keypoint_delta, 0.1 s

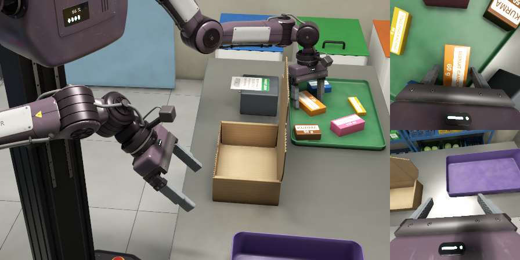R -6 715 875, 70 71 -8, -12 0 -99, 110. L 348 924 1530, 8 98 -19, -91 0 -41, 76. Base. Camera 944, 0 56 83, 100 0 0

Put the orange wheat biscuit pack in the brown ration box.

R500500500 L499500500524501511478501490 B500500500
